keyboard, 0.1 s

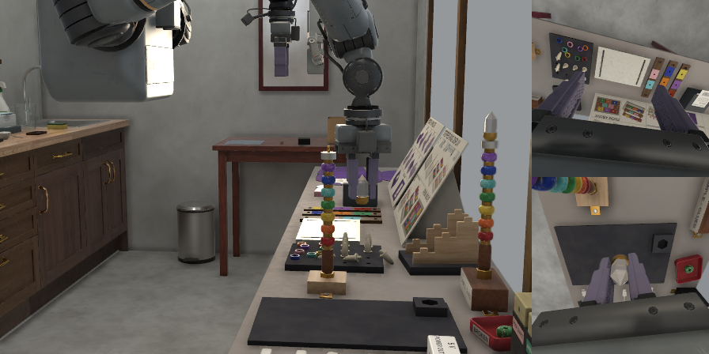R 175 223 1244, 0 100 -1, 100 0 5, 23. L 40 8 1783, 0 100 0, 9 0 100, 94. Base. Camera 1242, 0 15 99, 100 0 0

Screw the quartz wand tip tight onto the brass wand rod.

R> a5 r20 w12 q11 x23
